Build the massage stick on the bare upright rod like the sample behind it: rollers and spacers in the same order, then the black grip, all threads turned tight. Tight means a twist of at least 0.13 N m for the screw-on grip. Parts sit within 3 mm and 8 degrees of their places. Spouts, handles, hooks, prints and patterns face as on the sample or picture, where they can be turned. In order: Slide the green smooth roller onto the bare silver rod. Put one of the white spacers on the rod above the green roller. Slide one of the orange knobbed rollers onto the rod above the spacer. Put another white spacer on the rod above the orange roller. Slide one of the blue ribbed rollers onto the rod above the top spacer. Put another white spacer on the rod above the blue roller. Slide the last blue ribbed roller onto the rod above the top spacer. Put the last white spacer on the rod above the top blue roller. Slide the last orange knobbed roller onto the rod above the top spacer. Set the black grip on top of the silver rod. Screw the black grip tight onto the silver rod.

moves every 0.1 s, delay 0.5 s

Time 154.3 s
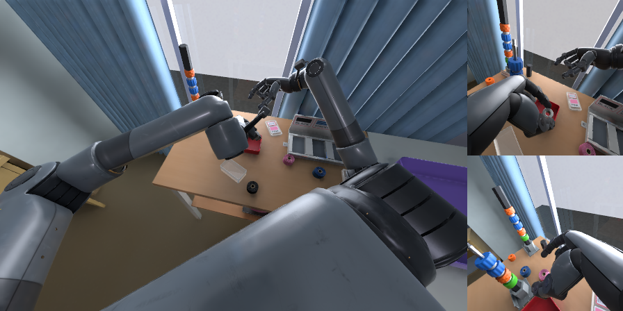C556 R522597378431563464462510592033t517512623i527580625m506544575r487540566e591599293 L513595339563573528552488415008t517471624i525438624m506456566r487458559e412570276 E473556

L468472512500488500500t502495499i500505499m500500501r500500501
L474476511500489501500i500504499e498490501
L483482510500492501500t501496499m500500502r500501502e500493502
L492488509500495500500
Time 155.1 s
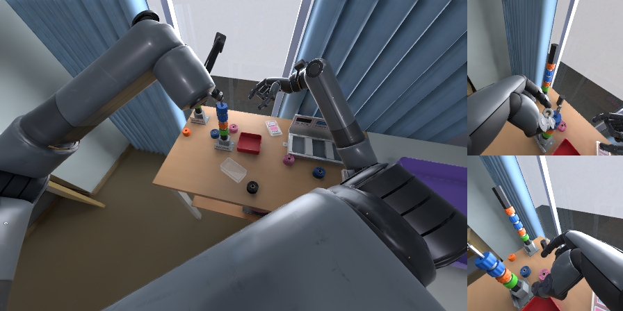C556 R522597379431563464462510592033t517512623i527580625m506544575r487540566e591598293 L485571351548573548579488439008t518471624i525438625m506456566r487458559e404559275 E473556

L503500504
L506500509
L509501512
L509502513499499499500
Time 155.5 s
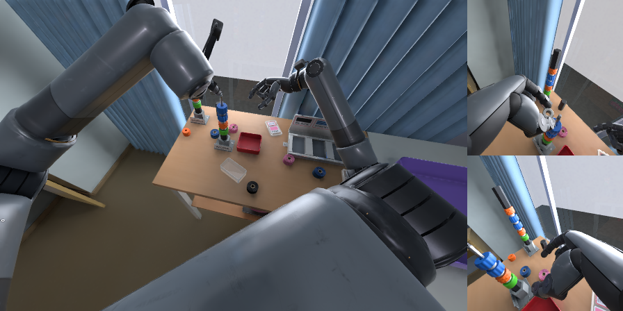C556 R522597378431563464462510592033t517512623i527580625m506544575r487540566e591598293 L484569353547573550581488442008t517472624i525438625m506456568r487459560e405557276 E473556

L508502511
L505503508
L503505504
L501506502
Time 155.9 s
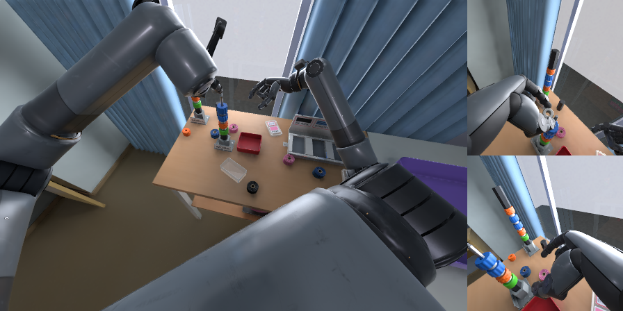C556 R522597379431563464462510592033t517512623i527580625m506544575r487540566e591598294 L486569356547573550581488442008t517472624i525438625m506456568r487459560e407556277 E473556

L500507501
L500508500
L500510499
L500511499
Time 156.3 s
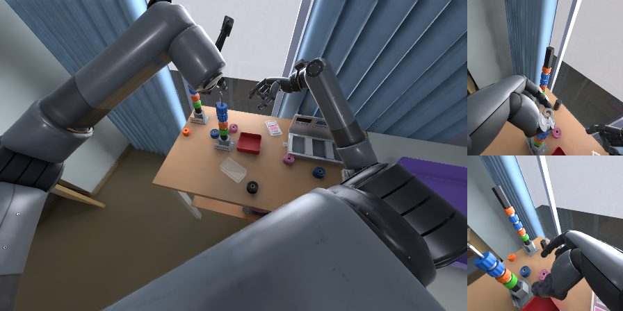C556 R522597378431563464462510592033t517512623i527580625m506544575r487540566e590598293 L489570360547573549581487443008t517472624i525438625m506456568r487459560e411556279 E473556

L500510500
L499511500
L499514500
L500517500e499511497
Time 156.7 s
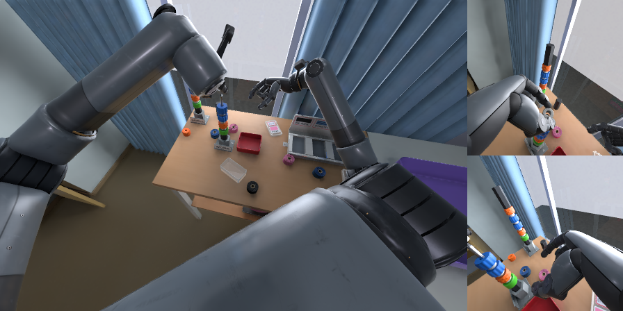C556 R522597378431563464462510592033t517512623i527580625m506544575r487540566e591598293 L489573360547573549581487443008t517472624i525438625m506456568r487459560e411557279 E473556

L500516500
L500513499
L500508499
L500505500
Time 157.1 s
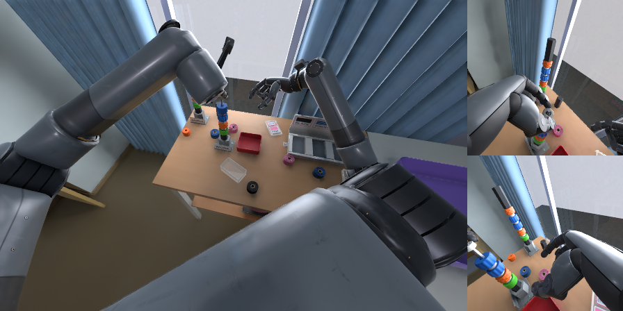C556 R522597379431563464462510592033t517512623i527580625m506544575r487540566e591598294 L489579360547573549581487443008t517472624i525438625m506456568r487459560e411560278 E473556

hold
hold
hold
Lt501498500i500502500
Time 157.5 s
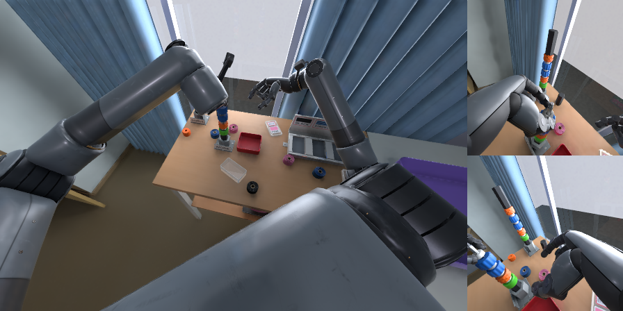C556 R522598378431563464462510592033t517512623i527580625m506544575r487540566e591599293 L489585360547573549581487443008t517472624i525438625m506456568r487459560e411563278 E473556

Lt500499500i500501500
L500499500t500501500i500499500
Lt500502500i500498500
Lt500502500i500498500
Lt500503500i500497500
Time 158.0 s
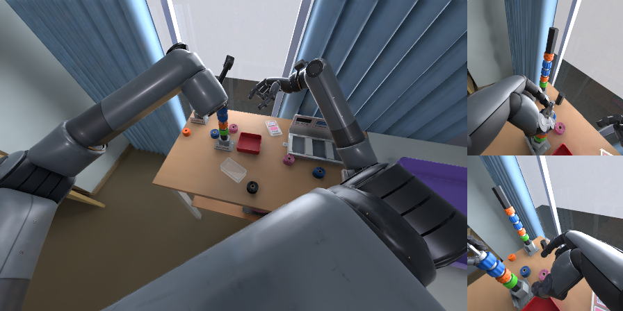C556 R522598378431563464462510592033t517512623i527580625m506544575r487540566e591599293 L489586360547573549581487443008t517472624i525438625m506456568r487459560e411563278 E473556

Lt500508500i501492500m500500503r500501503
Lt499512500i501487500m500500504r500501504
Lt499511500i501487500m500500505r500500505
Lr500500503
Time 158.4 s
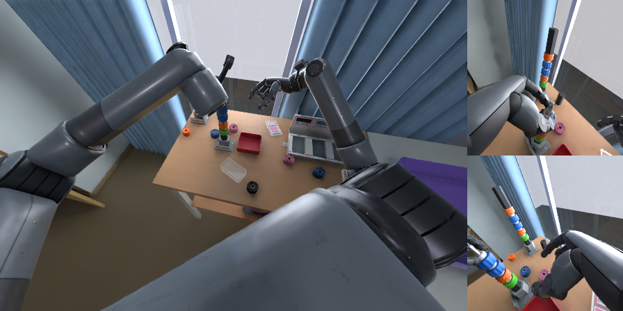C556 R522598378431563464462510592033t517512623i527580625m506544575r487540566e591599293 L489585360547573549581487443011t517474624i525436625m506456568r487459560e411563278 E473556

Lr500500502
Lm500500501
Lr500500501
hold
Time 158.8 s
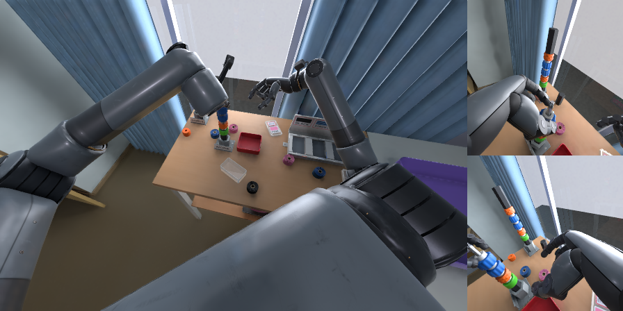C556 R522598379431563464462510592033t517512623i527580625m506544575r487540566e591599293 L489585360547573549581487443022t517481624i526428625m506456571r487460563e411563278 E473556

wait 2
L499499499
L498498497
L494497494
L490496491
L485496488
L479497485
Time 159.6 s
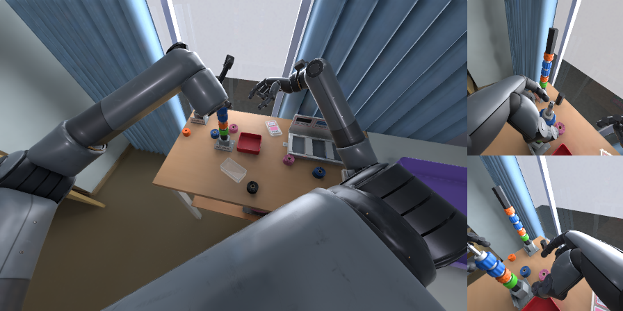C556 R522598378431563464462510592033t517512623i527580625m506544575r487540566e591599293 L489585360547573549581487443033t516488624i527420625m506456575r487460567e411563278 E473556

L473506492501501500500
L469522506502502499500e480515479
L466533514502502498500e482520477
L464535515503502498500
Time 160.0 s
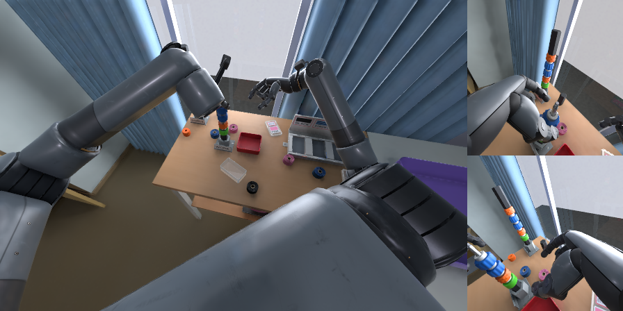C556 R522598378431563464462510592033t517512623i527580625m506544575r487540566e590599293 L486584357547573550581487443033t516488624i527420625m506456575r487460567e406563275 E473556

L462535511503502499500
L462534508503501499500
L461534506504501499500
L460534504504502499500
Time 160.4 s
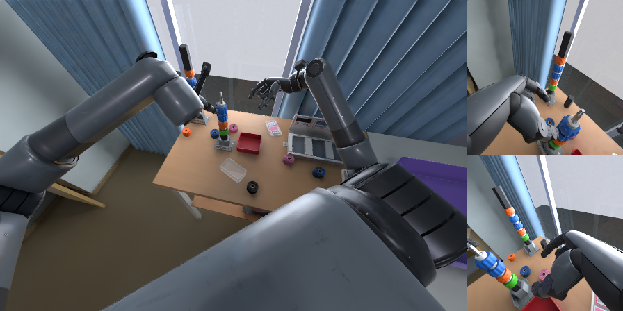C556 R522597379431563464462510592033t517512623i527580625m506544575r487540566e591599294 L474590357549571550580487441033t516488624i527420625m506456575r487460567e397568266 E473556

L460534503503502498500
L461534502503501498500
L466534503503501499500
L474532504503502499500
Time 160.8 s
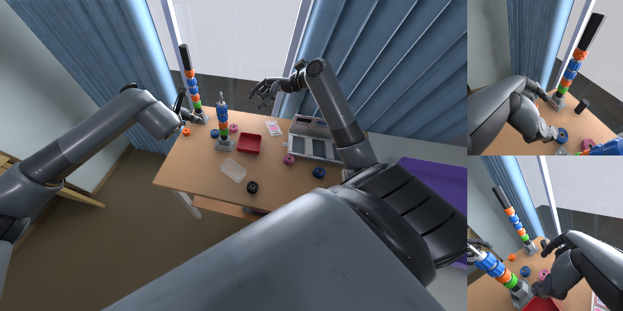C556 R522597379431563464462510592033t517512623i527580625m506544575r487540566e591599294 L458604362552568552578488439033t516488624i527420625m506456575r487460567e390573255 E473556

L484526506
L494518508
R501500500 L501511507
hold
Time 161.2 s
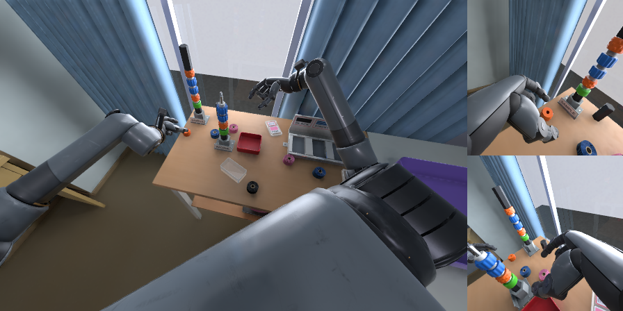C556 R522597379431563464462510592033t517512623i527580625m506544575r487540566e591599294 L441619364555564554576489436033t516488624i527420625m506456575r487460567e386577246 E473556

hold
L499499499
R499500500
R499500500 L501502503
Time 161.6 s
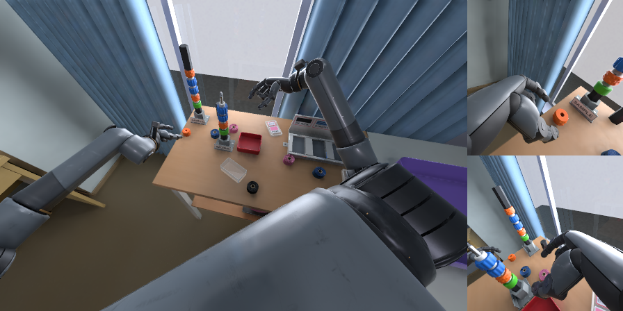C556 R522597378431563464462510592033t517512623i527580625m506544575r487540566e591598293 L436629367556563554575489434033t516488624i527420625m506456575r487460567e388580247 E473556

L505505510
L509508515
L511512516
L510514515
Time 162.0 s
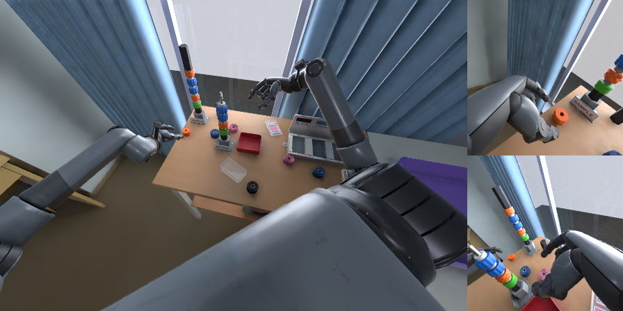C556 R522597379431563464462510592033t517512623i527580625m506544575r487540566e591599294 L435630367556563554575490435033t516488624i527420625m506456575r487460567e388580247 E473556

L508514513
L506512509
L505509506
L503507504
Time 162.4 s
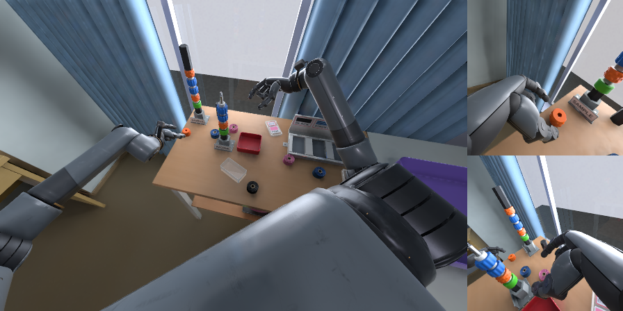C556 R522597379431563464462510592033t517512623i527580625m506544575r487540566e591599293 L438633372556563554575489435033t516488624i527420625m506456575r487460567e392582252 E473556

L502505502
L500503500
hold
L500500500
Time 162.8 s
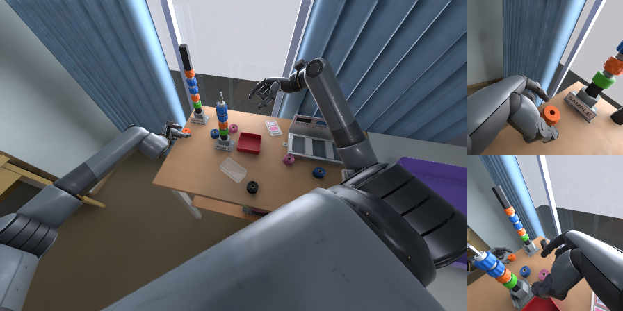C556 R522597379431563464462510592033t517512623i527580625m506544575r487540566e591599293 L441638377556563554575490434033t516488624i527420625m506456575r487460567e396584256 E473556

hold
hold
hold
hold
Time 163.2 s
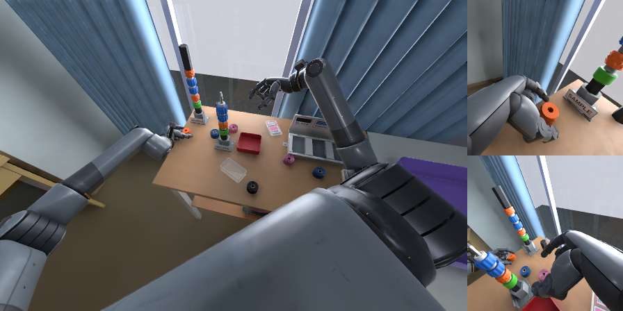C556 R522597379431563464462510592033t517512623i527580625m506544575r487540566e591599293 L442640378556563554575490435033t516488624i527420625m506456575r487460567e398585257 E473556

hold
L500499500
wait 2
L500500500
Lt501498500i500503500
Lt501496500i500505500
Li499505500
Lt500496500i500505500
Lt500496500i500505500
Lt500496500i500506500
Lt500495500i500506500
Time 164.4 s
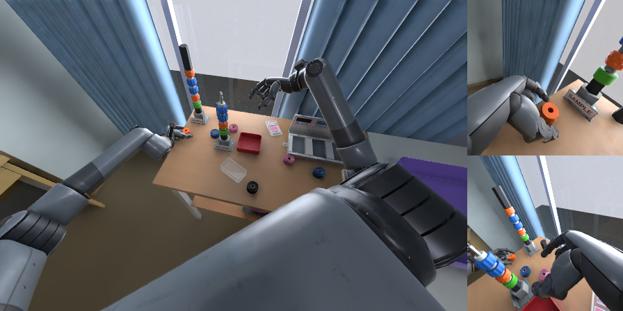C556 R522597379431563464462510592033t517512623i527580625m506544575r487540566e591599293 L442640378556563554575490435032t517487624i526421625m506456575r487460567e398585257 E473556

Lt500495500i500506500
Lt500496499i500503499
Lt500493498i499507498m500500498r500500498
Lt501489498i499511497m500500497r500500497
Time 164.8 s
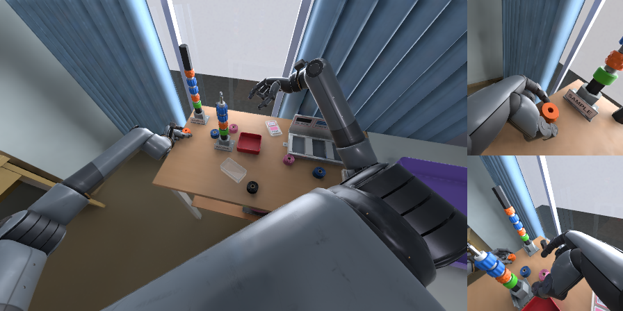C556 R522597379431563464462510592033t517512623i527580625m506544575r487540566e591599294 L442640378556563554575490435025t517483624i526427625m506456575r487460567e398585257 E473556

Lm500500497r500500497
L500499500t502489498i499511497m500500497r500500497
L501496500m500500497r500500497
L501490500m500500497r500500497
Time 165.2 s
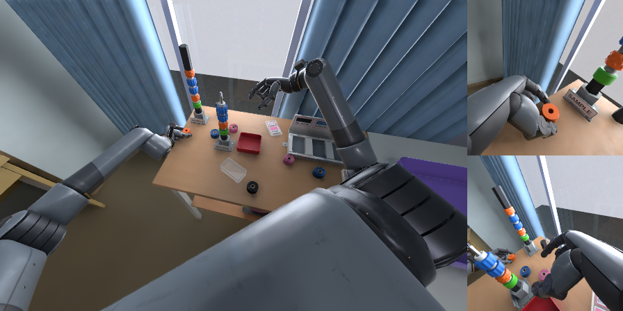C556 R522597379431563464462510592033t517512623i527580625m506544575r487540566e591599294 L442640378556563554575490435021t517481624i526430625m506456574r487460567e398585257 E473556

L503482501
L505474501501502500500m500500497r500500497
L510466500501504500500
L515462498500506500500
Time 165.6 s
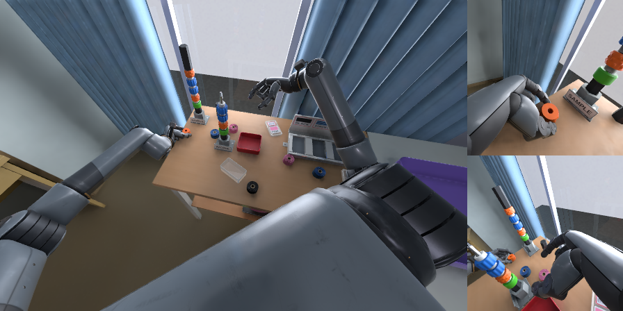C556 R522597379431563464462510592033t517512623i527580625m506544575r487540566e591599294 L442640378556563554575490435020t516480624i526431625m506456570r487460563e398585257 E473556

L519457495500508500500m500500497r500499498
L521455491499509500500
L521455488500509500500
L520455486500509500500m500499499r500498499
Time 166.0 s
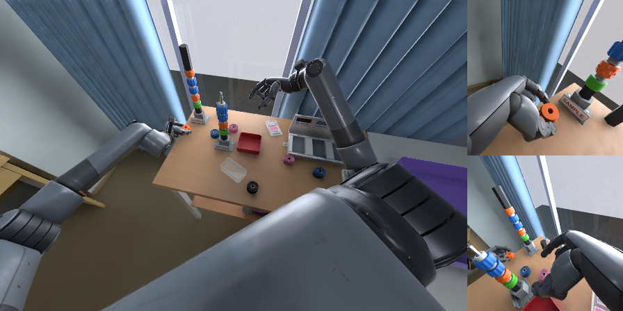C556 R522597379431563464462510592033t517512623i527580625m506544575r487540566e591599293 L444631378557562554574490433020t516480623i525431625m506456567r487460559e395580258 E473556

L520456484500509500500
L521456483500509500500
L521456483500509499500
L521456483500509499500
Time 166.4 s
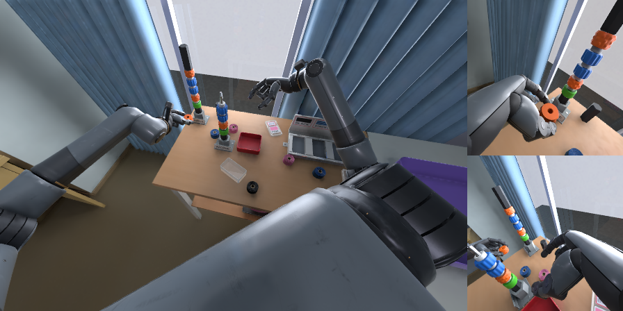C556 R522597379431563464462510592033t517512623i527580625m506544575r487540566e591599293 L453612375562563546566490425020t516480623i525431625m506456564r487459557e391571258 E473556

L521457482500509500500
L521458482500509500500
L521464485499508500500
L520471489500507500500
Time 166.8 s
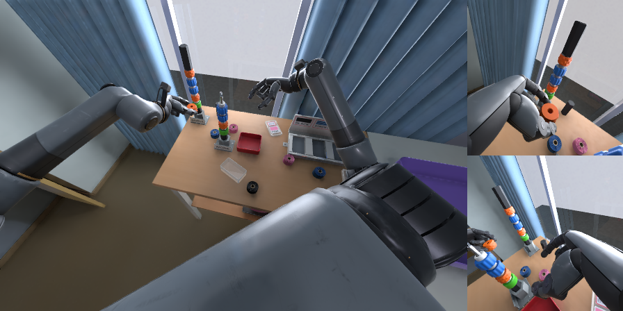C556 R522597379431563464462510592033t517512623i527580625m506544575r487540566e591599294 L462593367568563538555490417020t516480623i525431625m506455563r486457556e388562257 E473556

L517480494500505500500
L513488497500504500500
L508495499
hold
